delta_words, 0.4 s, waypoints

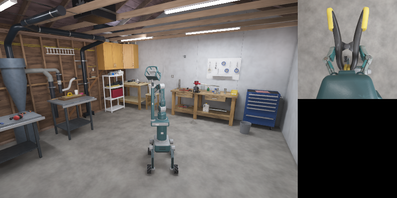R 84 687 2883, 0 76 65, 100 1 -1, 57. Base. Camera 932, 0 24 97, 100 1 0

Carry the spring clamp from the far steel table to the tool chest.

R right 0 tipaway 0 close 12 B504466494
